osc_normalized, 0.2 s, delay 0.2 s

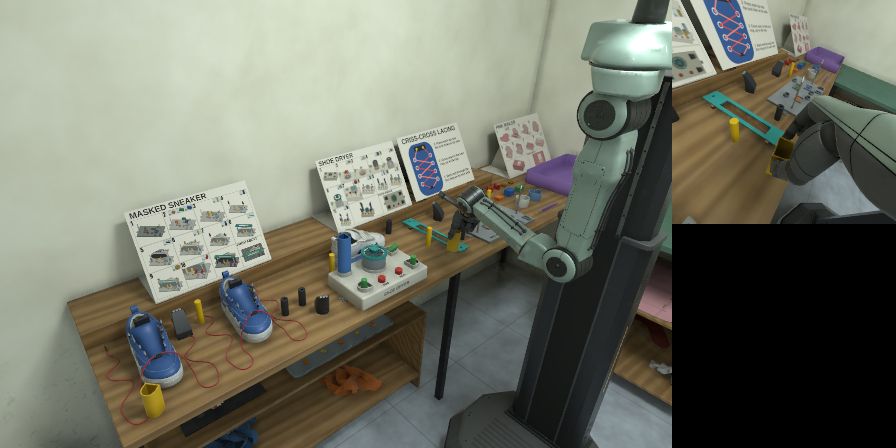R -42 -466 128, 7 -34 -94, -98 -19 0, 18, tips 19 29 149, 20 82 150, 8 52 79, -13 50 71. Base. Camera 1203 420 952, -54 -70 -47, -79 62 -1

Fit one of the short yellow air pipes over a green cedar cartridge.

[0.069, -0.009, 0.130, 0.003, 0.001, 0.223, 0.94, 0.000, 0.000, 0.000, 0.000, 0.000, 0.000, 0.000, 0.006, -0.004, 0.000, 0.005, -0.009, 0.000, 0.000, 0.000]
